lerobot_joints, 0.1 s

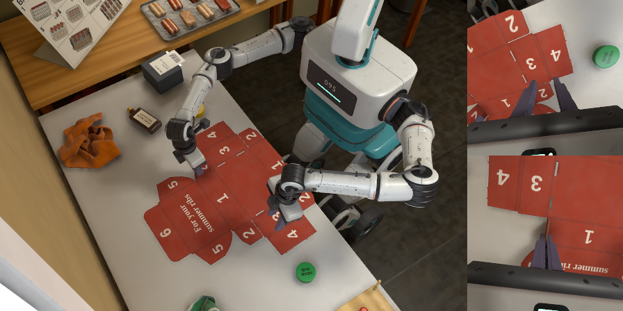R joints 93 13 -86 48 -86 102 -140, 575 -136 40, -15 1 -99, 7 100 0, 2. L joints 118 38 -113 92 112 -77 33, 511 175 86, 8 -11 -99, 28 96 -8, 40. Torso joints 227. Base. Camera 959 613 1388, -32 -45 -84, -78 62 -3
{"right_j1.pos": 92.9, "right_j2.pos": 13.2, "right_j3.pos": -86.0, "right_j4.pos": 48.0, "right_j5.pos": -85.6, "right_j6.pos": 101.8, "right_j7.pos": -140.2, "right_grip.pos": 1, "left_j1.pos": 117.6, "left_j2.pos": 37.9, "left_j3.pos": -112.7, "left_j4.pos": 92.4, "left_j5.pos": 111.9, "left_j6.pos": -76.9, "left_j7.pos": 33.1, "left_grip.pos": 31, "t1.pos": 226.9, "forward.pos": 0.0, "left.pos": 0.0, "turn_left.pos": 0.0}

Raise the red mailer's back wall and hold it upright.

{"right_j1.pos": 93.0, "right_j2.pos": 12.1, "right_j3.pos": -86.2, "right_j4.pos": 46.7, "right_j5.pos": -86.2, "right_j6.pos": 101.4, "right_j7.pos": -143.5, "right_grip.pos": 0, "left_j1.pos": 117.9, "left_j2.pos": 38.7, "left_j3.pos": -112.7, "left_j4.pos": 93.4, "left_j5.pos": 112.0, "left_j6.pos": -76.8, "left_j7.pos": 34.3, "left_grip.pos": 31, "t1.pos": 226.9, "forward.pos": 0.0, "left.pos": 0.0, "turn_left.pos": 0.0}
